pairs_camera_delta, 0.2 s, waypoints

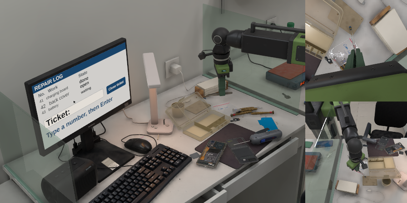R 296 -40 1964, 9 86 50, -4 -50 87, 4. Camera 1010, -5 -87 -49

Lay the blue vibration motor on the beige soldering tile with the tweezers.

position x=-17 y=+4 z=-6 rotation rx=+0.4 ry=+5.7 rz=+10.6 grip=+1
